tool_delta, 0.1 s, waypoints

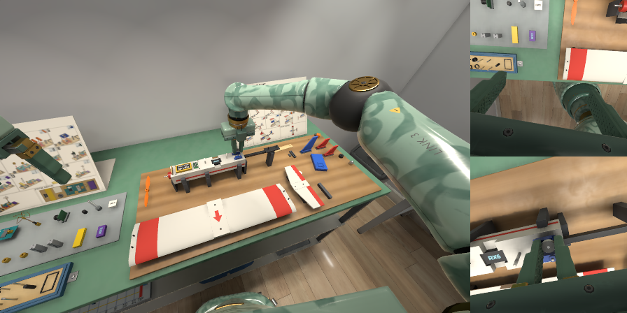R 10 422 444, -1 100 0, 95 1 31, 16. L -379 235 164, 0 100 0, 99 0 14, 110. Base. Head -8 46. Camera 564, 0 72 69, 100 0 0

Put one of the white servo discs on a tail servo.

R500500496499499500484 L500500499500501500500 B500500500
